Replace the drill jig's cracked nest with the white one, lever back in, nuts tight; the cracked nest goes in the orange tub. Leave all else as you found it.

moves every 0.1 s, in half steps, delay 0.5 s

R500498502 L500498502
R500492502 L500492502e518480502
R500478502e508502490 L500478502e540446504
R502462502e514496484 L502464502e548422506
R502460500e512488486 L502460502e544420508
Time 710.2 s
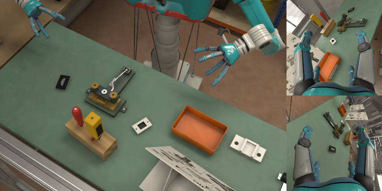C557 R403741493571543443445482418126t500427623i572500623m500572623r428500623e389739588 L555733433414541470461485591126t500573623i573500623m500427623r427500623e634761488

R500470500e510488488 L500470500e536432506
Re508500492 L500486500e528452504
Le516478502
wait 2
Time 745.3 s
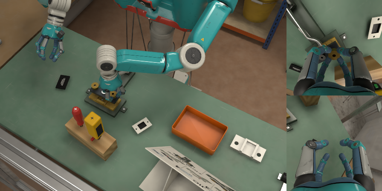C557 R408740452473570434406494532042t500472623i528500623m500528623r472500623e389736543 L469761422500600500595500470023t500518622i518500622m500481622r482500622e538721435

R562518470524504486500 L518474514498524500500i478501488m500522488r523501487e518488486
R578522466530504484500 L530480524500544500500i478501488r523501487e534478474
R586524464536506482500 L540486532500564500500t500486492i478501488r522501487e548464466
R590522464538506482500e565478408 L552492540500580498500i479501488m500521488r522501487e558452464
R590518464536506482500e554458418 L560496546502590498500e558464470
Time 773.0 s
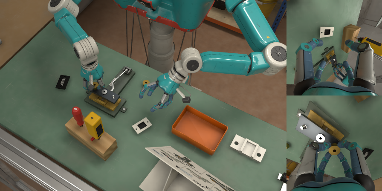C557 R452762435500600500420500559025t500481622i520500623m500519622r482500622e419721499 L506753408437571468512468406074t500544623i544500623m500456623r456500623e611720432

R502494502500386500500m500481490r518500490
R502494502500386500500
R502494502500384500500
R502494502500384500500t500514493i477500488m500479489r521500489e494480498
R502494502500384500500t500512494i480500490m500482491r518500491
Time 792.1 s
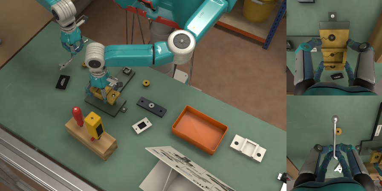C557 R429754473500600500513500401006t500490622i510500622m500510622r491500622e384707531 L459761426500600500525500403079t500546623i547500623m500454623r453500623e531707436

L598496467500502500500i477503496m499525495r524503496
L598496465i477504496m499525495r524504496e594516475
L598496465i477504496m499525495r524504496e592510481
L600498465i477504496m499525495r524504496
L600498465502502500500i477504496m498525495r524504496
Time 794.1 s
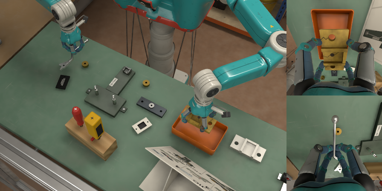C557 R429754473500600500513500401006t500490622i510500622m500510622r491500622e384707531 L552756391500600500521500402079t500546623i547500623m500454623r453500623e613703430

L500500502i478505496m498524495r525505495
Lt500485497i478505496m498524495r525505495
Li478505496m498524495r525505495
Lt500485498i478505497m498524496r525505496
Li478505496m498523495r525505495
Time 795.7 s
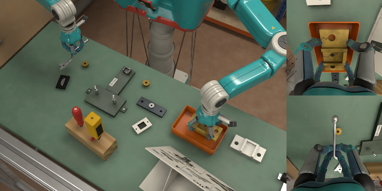C557 R429754473500600500513500401006t500490622i510500622m500510622r491500622e384707531 L555766389500600500520500402079t500546623i547500623m500454623r453500623e614707430

L500530500i478506496m498523496r525506495
L502518502t500488499i483503498m498517498r519503498
L500506502t500496500i494502500m499506500r507502500
Lt500501500i501500500m500499500r499500500
Lt500502500i502500500m500498500r498500500
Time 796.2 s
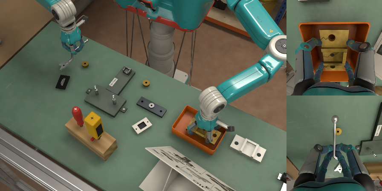C557 R429754473500600500513500401006t500490622i510500622m500510622r491500622e384707531 L556776389500600500520500402079t500546623i547500623m500454623r453500623e613711431

Lt500503500i503500500m500497500r497500500
Lt500504500i504500500m500497500r496500500
Lt500504500m500496500r496500500
L502498502t500502500m500497500r496500500
hold
Lr497500500
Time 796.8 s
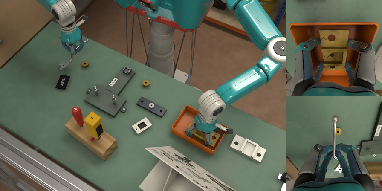C557 R429754473500600500513500401006t500490622i510500622m500510622r491500622e384707531 L555779389500600500520500402084t500549623i549500623m500451623r451500623e613713431

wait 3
L500492500
L500482500
L502466502r501500500
L502452502r502500500
L502442502
L506438500t500504500i504500500m500496500r497500500
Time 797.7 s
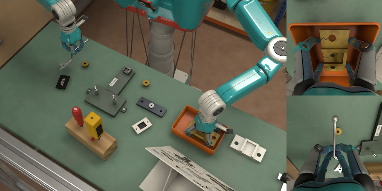C557 R429754473500600500513500401006t500490622i510500622m500510622r491500622e384707531 L556779389500600500520500402091t500552623i552500623m500447623r446500623e613712431

L524450494r497500500
L548464484m500497500
L570482476
L586494470500498500500
L594498469
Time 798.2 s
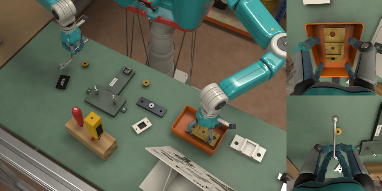C557 R428754473500600500513500401006t500490622i510500622m500510622r491500622e384707531 L556766389500600500520500402093t500553623i553500623m500447623r447500623e615707431

L596498467500498500500
L592500469
L584502470500498500500
L564514478500496500500
L542524486
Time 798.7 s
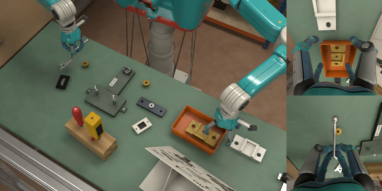C557 R429754473500600500513500401006t500490622i510500622m500510622r491500622e384707531 L575762382500600500520500402098t500556623i556500623m500444623r444500623e623701436

L520528494
L506524498500500500500
L502514502
hold
L500498502
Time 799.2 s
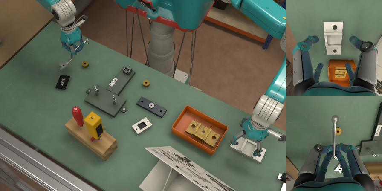C557 R429754473500600500513500401006t500490622i510500622m500510622r491500622e384707531 L595765375500600500523500403098t500556623i556500623m500444623r444500623e627701439

hold
Rm499478485
Rm499478485
Rm499478485
Rm499478485
Rm499478485
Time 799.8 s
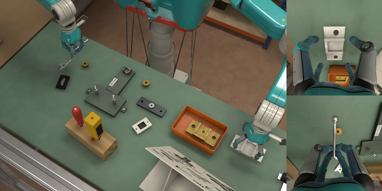C557 R429754473500600500513500401006t500490622i510500622m500510622r491500622e384707531 L596769374500600500523500403098t500556623i556500623m500444623r444500623e627703438

Rm499478485 L500502500
Rm499478485 L502508500
Rm499478485 L502516502
Rm499478485 L502524500
Rm499478485 L502532500
Rm499478485 L502534502500498500500t500494500i496500500m500504500r504500500
Rm499478485 L502526502t500486500i488500500m500512500r512500500
Rm499478485 L502516502i488500500m500512500
Rm499478485 Li489500500m500511500r511500500
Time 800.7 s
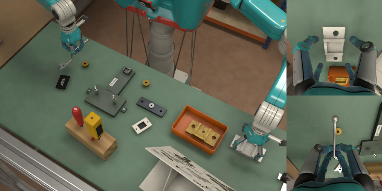C557 R429754473500600500513500401006t500490622i510500622m500510622r491500622e384707531 L596772374500600500523500403098t500556623i556500623m500444623r444500623e626705438

Rm499478485 L500502502t500503500i495500500m500505500r504500500
Rm499478484 Lt500495500i484500499m500515499r514500499
Rm499478484 Lt500487498i475500496m500525496r524500496
Rm499478485 Lt500484498i474500496m500525496r525500496
Rm499478485 L500500500r525500495
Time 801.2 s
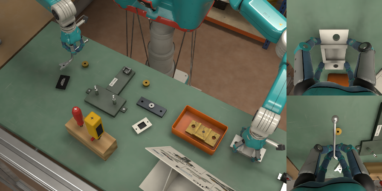C557 R429754473500600500513500401006t500490622i510500622m500510622r491500622e384707531 L596779374500600500523500403082t500547623i549500623m500451623r452500623e625708438

Rm499478485 Lt500486498
Rm499478485
Rm499478485 Li476501496r524501496
Rm499478485
Ri480499487m499478485
Ri480499487m499478485
Ri480499487m499478485 L500498500
Ri480499487m499478485r522499484 L500492500i476501496r524501496
Ri480499487m499478485r522499484 L500480500i476501496r524501496
Ri480499487m499478485r522499484 L500460500i476501495r524501495
Ri480499487m499478485r522499484 L502444502500502500500i476502495r524502495
Ri480499487m499478485r522499484 L500434504500508500500i476502496r524502496
Ri480499487m499478485r522499484 L496432504500514500500i476502496r524502496
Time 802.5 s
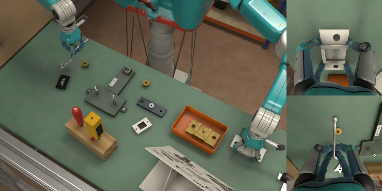C557 R429754473500600500513500401006t500490622i510500622m500510622r491500622e384707531 L596779374500600500523500403079t500546623i546500623m500453623r454500623e625708438

Ri480499487m499478485r522499484 L488436506500528500500i476502496r524502496
Ri480499487m499478485r522499484 L478444510500542500500i476502496r524502496
Ri480499487m498478485r522499484 L462454516500554500500i476502496r524502496
Ri480499487m498478485r522499484 L448462522500560502500i476502495r524502495
Ri480499487m498478485r522499484 L434472528500562502500i476502495r524502495
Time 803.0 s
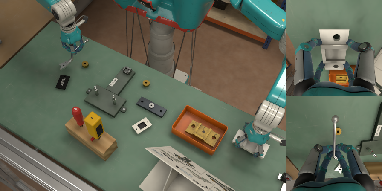C557 R429754473500600500513500401006t500490622i510500622m500510622r491500622e384707531 L596765374500600500518500402079t500546623i546500623m500453623r454500623e627701439

Ri480499487m498478485r522499484 L422480532500562500500i476502496r524502496
Ri480499487m498478485r522499484 L412490536500562500500i476503496r524503496
Ri480499487m498478485r522499484 L404494537500562500500i476503496r524503496
Ri480499487m498478485r522499484 L400496539500562500500i476503495r524503495
Ri480499487m498478485r522499484 L400496537500562500500i476503495r524503495
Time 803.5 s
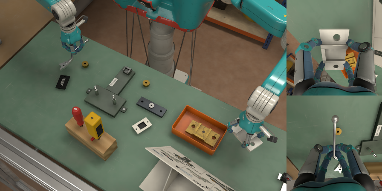C557 R429754473500600500513500401006t500490622i510500622m500510622r491500622e384707531 L584754379500600500468500405079t500546623i546500623m500453623r454500623e626697438

Ri480499487m498478485r522499484 L400496539500564502500i476503496r524503496
Ri480499487m498478485r522499484 L402496537500562502500i476503496r524503496
Ri480499487m498478485r522499484 L400496539500562500500i476503495r524503495
Ri480499487m498478485r522499484 L400496539500562500500i476503495r524503495
Ri480499487m498478485r522499484 L402496537500562500500i476503495r524503495
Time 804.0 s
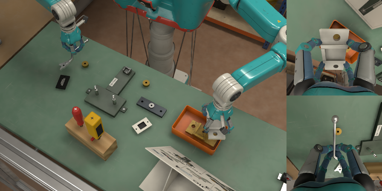C557 R429754473500600500513500401006t500490622i510500622m500510622r491500622e384707531 L557753389500600500420500440079t500546623i546500623m500453623r454500623e616701431

Ri480499487m498478485r522499484 L402496537500562500500i476504496r524504496
Ri480499487m498478485r522499484 L400496539500562502500i476504496r524504496
Ri480499487m498478485r522499484 L400496539500560502500i476504495r524504495
Ri480499487m498478485r522499484 L400496539500562500500i476504495r524504495
Ri480499487m498478485r522499484 L400496539500562500500i476504495r524504495
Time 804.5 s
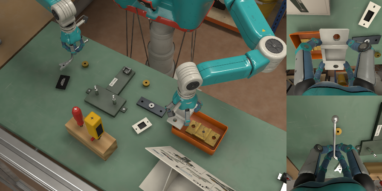C557 R428754473500600500513500401006t500490622i510500622m500510622r491500622e384707531 L529753399500600500400500496079t500546623i546500623m500453623r454500623e597705424

Ri480499487m498478485r522499484 L400496539500562500500i476504495r524504495
Ri480499487m498478485r522499484 L402496539498562502500i476504495r524504495
Ri480499487m498478485r522499484 L402496539498562502500i476504495r524504495
Ri480499487m498478485r522499484 L402496539500562500500i476504495r524504495
Ri480499487m498478485r522499484 L402496539500556500500i476505495r524505495
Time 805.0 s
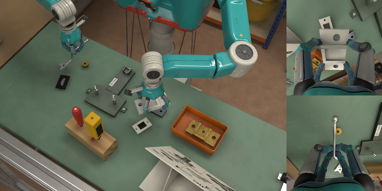C557 R428754473500600500513500401006t500490622i510500622m500510622r491500622e384707531 L501753410500600501415500553079t500546623i546500623m500453623r454500623e572706421

Ri480499487m498478485r522499484 L408498537500548500500i476505495r524505495
Ri480499487m498478485r522499484 L424502530500534502500i476505495r524505495
Ri480499487m498478485r522499484 L442508524500520502500i476505495r524505495
Ri480499487m498478485r522499484 L462516516i476505496m499524496r524505496
Ri480499487m498478485r522499484 L480520510500502500500i476505496m499524496r524505496
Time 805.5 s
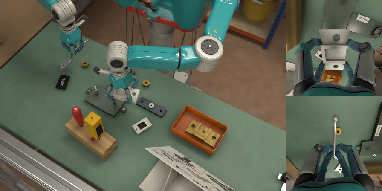C557 R428754473500600500513500401006t500490622i510500622m500510622r491500622e384707531 L474753421500600500458500591079t500546623i546500623m500453623r454500623e545704427

Ri480499487m498478485r522499484 L492524506i476505495r524505495
Ri480499487m498478485r522499484 L498526502i476505495r524505495
Ri480499487m498478485r522499484 L502524502i476505495r524505495
Ri480499487m498478485r522499484 L502518502i476505496m499524496r524505496
Ri480499487m498478485r522499484 L500510502i476505495m499524496r524505495
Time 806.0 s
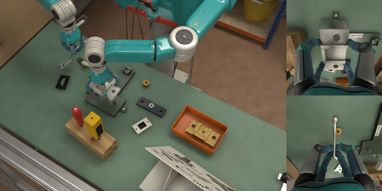C557 R428754473500600500513500401006t500490622i510500622m500510622r491500622e384707531 L459757426500600501475499597079t500546623i546500623m500453623r454500623e531704436

Ri480499487m498478485r522499484 L500506502i476505495m499523496r524505495
Ri480499487m498478485r522499484 Lt500485498i476505495m499523496r524505495
Ri480499487m498478485r522499484 Li476505495m499523496r524505495
Ri480499487m498478485r522499484 Li476505495m499523496r524505495
Ri480499487m498478485r522499484 Li476505495m499523496r524505495
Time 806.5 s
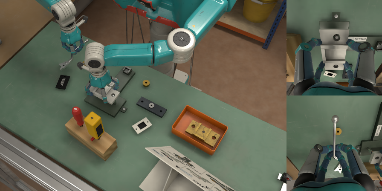C557 R429754473500600500513500401006t500490622i510500622m500510622r491500622e384707531 L459764426500600501475499597079t500546623i546500623m500453623r454500623e530707437

Ri480499487m498478485r522499484 Li476505495m499523496r524505495
Ri480499487m498478485r522499484 Li476505495m499523496r524505495
Ri480499487m498478485r522499484 Li476506495m499523496r524505495
Ri480499487m498478485r522499484 Li476506495m499523496r524506495
Ri480499487m498478485r522499484 Li476506495m499523496r525506495
Ri480499487m498478485r522499484 L502498502i476506495m499523496r525506495
Ri480499487m498478485r522499484 L502500500i476506495m499523496r525506495
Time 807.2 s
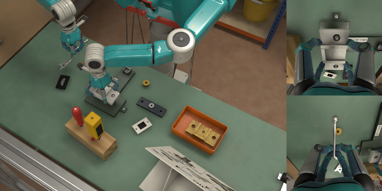C557 R428754473500600500513500401006t500490622i510500622m500510622r491500622e384707531 L459764426500600501475499597079t500546623i546500623m500453623r454500623e530708437

Ri480499487m498478485r522499484 L504504500i476506495m499523496r525506495
Ri480499487m498478485r522499484 L504506502498502500500i476506495m499523496r525506495
Ri480499487m498478485r522499484 L502512502i476506495m499522496r525506495
Ri480499487m498478485r522499484 L502516502i476506495m499522496r525506495
Ri480499487m498478485r522499484 L500512502i476506495m499522496r525506495
Ri480499487m498478485r522499484 L500506502i476506495m499522496r525506495
Ri480499487m498478485r522499484 L502502502i476506495m499522496r525506495
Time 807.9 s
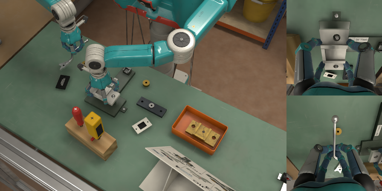C557 R428754473500600500513500401006t500490622i510500622m500510622r491500622e384707531 L459765426500600500475500597079t500546623i546500623m500453623r454500623e531708436

Ri480499487m498478485r522499484 Li476506496m499522497r525506496
Ri480499487m498478485r522499484 Li476506496m499522497r525506496
Ri480499487m498478485r522499484 Li476506495m499522496r525506495
Ri480499487m498478485r522499484 Lt500484498i476506495m499522496r525506495
Ri480499487m498478485r522499484 L500498502i476506496m499522497r525506495
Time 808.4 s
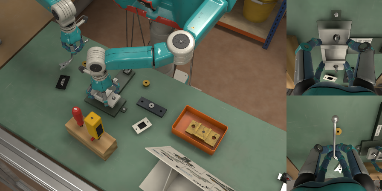C557 R428754473500600500513500401006t500490622i510500622m500510622r491500622e384707531 L459769426500600500476500597079t500546623i546500623m500453623r454500623e531710437

Ri480499487m498478485r522499484 L500502502i476506496m499522497r525506495
Ri480499487m498478485r522499484 L502506502i476506496m499522497r525506495
Ri480499487m498478485r522499484 L502510502i476506496m499522497r525506495
Ri480499487m498478485r522499484 L500514500i476507496m499522497r525506495
Ri480499487m498478485r522499484 L500516500i476507496m499522497r525507495
Ri480499487m498478485r522499484 L502514502i476507496m499522497r525507495
Ri480499487m498478485r522499484 L502512502i476507496m499521497r525507495
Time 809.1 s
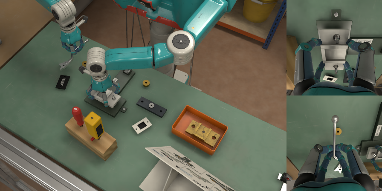C557 R428754473500600500513500401006t500490622i510500622m500510622r491500622e384707531 L459770426500600500475500597079t500546623i546500623m500453623r454500623e531711437

Ri480499487m498478485r522499484 L500508502i476507496m499521497r525507495
Ri480499487m498478485r522499484 L500504502t500488499i482505497m499516498r519505497
Ri480499487m498478485r522499484 Lt500496500i494502500m500506500r507502500
Ri480499487m498478485r522499484 Lt500501500i501500500m500499500r499500500
Ri480499487m498478485r522499484 L502498502502500500500t500502500i502500500m500498500r498500500
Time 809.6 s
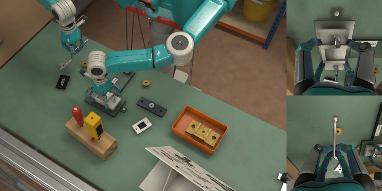C557 R428754473500600500513500401006t500490622i510500622m500510622r491500622e384707531 L459775426500600500475500597079t500546623i546500623m500453623r454500623e530713438

Ri480499487m498478485r522499484 Lt500503500i503500500m500497500r497500500
Ri480499487m498478485r522499484 Lt500504500i504500500m500496500r496500500
Ri480499487m498478485r522499484 L500498502t500509500i508500500m500492500r491500500
Ri480499487m498478485r522499484 Lt500507500r493500500
Ri480499487m498478485r522499484 Lt500503500i504500500m500496500r496500500
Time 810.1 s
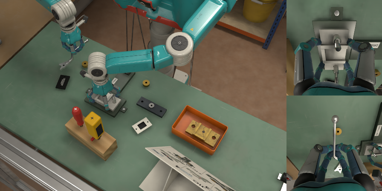C557 R428754473500600500513500401006t500490622i510500622m500510622r491500622e384707531 L459776426500600500476500597083t500548623i549500623m500451623r452500623e530713438

Ri480499487m498478485r522499484 Li501500500m500499500
Ri480499487m498478485r522499484
Ri480499487m498478485r522499484
Ri480499487m498478485r522499484
Ri480499487m498478485r522499484
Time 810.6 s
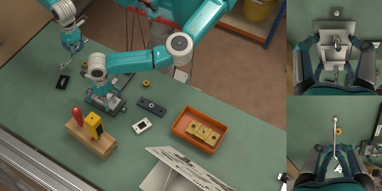C557 R429754473500600500513500401006t500490622i510500622m500510622r491500622e384707531 L459776426500600500475500597099t500556623i557500623m500443623r444500623e530714438

Ri480499487m498478485r522499484
Ri480499487m498478485r522499484
Ri480499487m498478485r522499484
Ri480499487m498478485r522499484
Ri480499487m498478485r522499484
Ri480499487m498478485r522499484 L502496502
Ri480499487m498478485r522499484 L502490502
Ri480499487m498478485r522499484 L502480502
Ri480499487m498478485r522499484 L500464500
Ri480499487m498478485r522499484 L500448500
Ri480499487m498478485r522499484 L502438502
Ri480499487m498478485r522499484 L504434502
Ri480499487m498478485r522499484 L508436502
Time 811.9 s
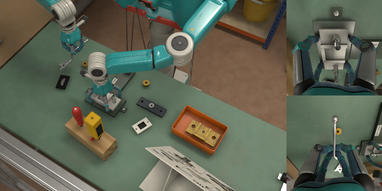C557 R428754473500600500513500401006t500490622i510500622m500510622r491500622e384707531 L460774426500600500475500597099t500556623i557500623m500443623r444500623e530713438

Ri480499487m498478485r522499484 L516446500500498500500t500496500i496500500m500504500r503500500
Ri480499487m498478485r522499484 L534466496500488500500t500488500i488500500m500512500r511500500
R504498500i480499487m498478485r522499484 L550484494500476500500t500489500r511500500e548508472
R514498494i480499487m498478485r522499484 L560494492500454500500t500499500i497500500m500503500r503500500
R528496486i480499487m498478485r522499484 L562498492498432500500t500495499i490500499m500510499r510500499
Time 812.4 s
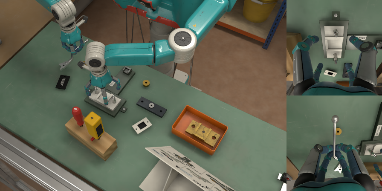C557 R428754473500600500513500401006t500490622i510500622m500510622r491500622e384707531 L460759426500600500475500597099t500556623i557500623m500443623r444500623e532705435

R552496472i480499487m498478485r522499484 L562498492500414500500t500503500i497500500m500503500r503500500
R574498460i480499487m498478485r522499484 L562498492500402500500t500500499
R588496450i480499487m498478485r522499484 L562498492500398500500t500499500
R596496449500502500500i480499487m498478485r522499484 L562498492500396500500i501500500m500499500
R598496447i480499487m498478485r522499484 L562496492500396500500e556520490
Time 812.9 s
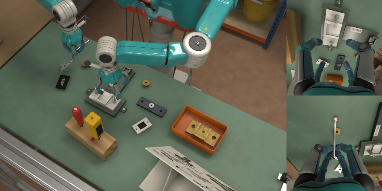C557 R431754471500600500514500401006t500490622i510500622m500510622r491500622e386707528 L473754424500600500444500583079t500547623i546500623m500454623r454500623e545705428

R596498449i480499487m498478485r522499484 L562496494500398500500e556520492
R586504454i480499487m498478485r522499484 L560500494500396500500
R570514464i480499487m498478485r522499484 L556502494500396500500
R542532478i480499487m498478485r522499484 L546508494500396500500
R518544492i480499487m498478485r522499484 L538518496500398500500
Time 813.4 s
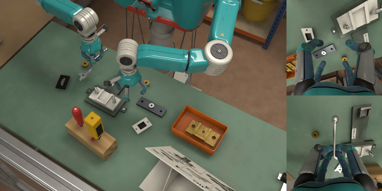C557 R455754458500600500513500401006t500490622i510500622m500510622r491500622e402709507 L490754422500600500400500502075t500544623i544500623m500456623r456500623e561709423

R502548500i480499487m498478485r522499484 L526526498500398500500
R500542500i480499487m498478485r522499484 L518534498500398500500
R500528502i480499487m498478485r522499484 L510540500500408500500
R502516502i480499487m498478485r522499484 L504540502498422500500
R500506502i480499487m498478485r522499484 L500530502498444500500
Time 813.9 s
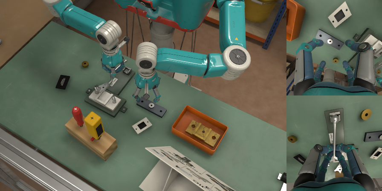C557 R470761449500600500513500401006t500490622i510500622m500510622r491500622e417712498 L504757420500600500442500418075t500544623i544500623m500456623r456500623e575713422

Ri480499487m498478485r522499484 L500518502500466500500
Ri480499487m498478485r522499484 L502506502500484500500
Ri480499487m498478485r522499484
Rt499513492i480499487m498478485r522499484
Rt499513492i480499487m498478485r522499484
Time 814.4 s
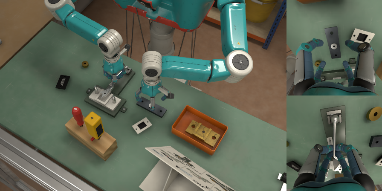C557 R470769449500600500513500401006t500490622i510500622m500510622r491500622e417716499 L506767419500600500516500401075t500544623i544500623m500456623r456500623e578721424

Rt499513492i480499487m498478485r522499484
Rt499513492i480499487m498478485r522499484
Rt499513492i480499487m498478485r522499484
Rt499513492i480499487m498478485r522499484
Rt499513492i480499487m498478485r522499484 L500498502
Rt499513492i480499487m498478485r522499484 L500502502
R502498502t499513492i480499487m498478485r522499484 L500506502
R502502504t499513492i480499487m498478485r522499484 L500512502
R502504504t499513492i480499487m498478485r522499484 L500520504
R500506502t499513492i480499487m498478485r522499484 L500526504
R500510502t499513492i480499487m498478485r522499484 L500528502500498500500
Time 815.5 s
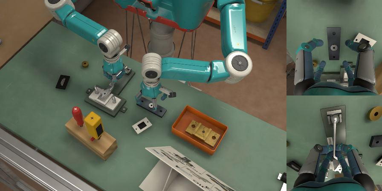C557 R470769449500600500513500401006t500490622i510500622m500510622r491500622e417716499 L506769419500600500523500403075t500544623i544500623m500456623r456500623e578722425

R502512502500498500500t499513492i480498487m498478485r522499484 L500528502
R502510502t499513492i480498487m498478485r522499484 L500526502t500496500i496500500m500504500r504500500
R500506502t499513492i480498487m498478485r522499484 L502518502t500488500i488500500m500512500r512500500
R500502502t499513492i480498487m498478485r522499484 L502510502t500488500i488500500m500512500r512500500
R500500502t499513492i480498487m498478485r522499484 Li492500500m500508500r508500500
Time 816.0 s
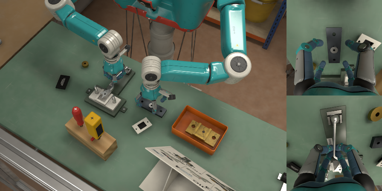C557 R470771449500600500513500401006t500490622i510500622m500510622r491500622e417717499 L506774419500600500523500403075t500544623i544500623m500456623r456500623e578725426

Rt499513492i480498486m498478485r522499484 Lt500496499i493500498m500507498r507500498
Rt499513492i480498486m498478485r522498484 Lt500489497i484500495m500517495r516500495
Rt499513492i480498486m498478485r522498484 Lt500483494i475500491m500525491r525500491
Rt499513492i480498487m497478485r522498484 Lr524500491
Rt499513492i480498487m497478485r522498485
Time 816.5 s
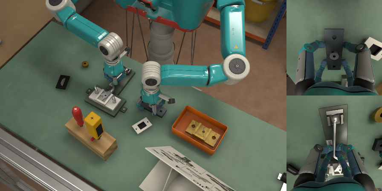C557 R470773449500600500514500401006t500490622i510500622m500510622r491500622e417719499 L506780419500600500524500403057t500535623i536500623m500464624r465500624e578727426

Rt499513492i480498487m497478485r522498485 Li477500492
Rt499513492i480498487m497478485r522498485
Rt499513492i480498487m497478485r522498485
Rt499513492i480498487m497478485r522498485
Rt499513492i480498487m497478485r522498485
Rt499513492i480498487m497478485r522498485
R502498502t499513492i480498487m497478485r522498485
Rt499513492i480498487m497478485r522498485
Rt499510494i484499490m498483489r517499489
Rt500503498i494500497m499494497r506500497
Rt500499500i501500500m500501500r499500500
Rt500498500i502500500m500502500r498500500
Rt500497500i503500500m500503500r497500500
Rt500496500i504500500m500504500r496500500
Rt500492500i508500500m500508500r491500500
Rr491500500
Rt500496501i505500501r494500501
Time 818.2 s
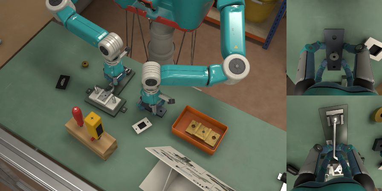C557 R470773449500600500514500401010t500488622i512500622m500512623r489500623e417719499 L506780419500600500524500403054t500534623i534500623m500466623r467500623e578727426

hold
hold
hold
hold
hold
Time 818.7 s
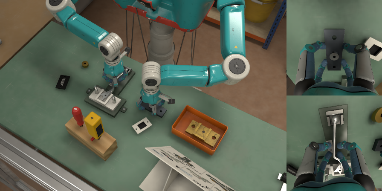C557 R470773449500600500514500401026t500480622i519500622m500520623r480500623e417719499 L506780419500600500524500403054t500534623i534500623m500466623r467500623e578727426

R500490502 L500492502
R500478502 L500488502
R502460502e496476496 L500478502
R502446502e496468494 L500468502
R500436502e494462494 L502462502
R500434504t500496500i504500500m500504500r496500499e494468496 L502458500
R490444510500490500500t500492500i508500500m500508500r493500499 L500456500
R476462520500476500500r493500500 L500458502
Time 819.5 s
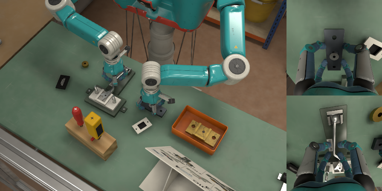C557 R470769449500600500513500401027t500480623i520500623m500521623r479500624e417716499 L506779419500600500524500403054t500534623i534500623m500466623r467500623e578727426

R464482530500452500500 L502460504
R458494534500430500500 L500460502
R454498536500412500500 L500460502
R454496536500402502500 L500460502e500470492
R454498536500398502500 L492462504e492468492
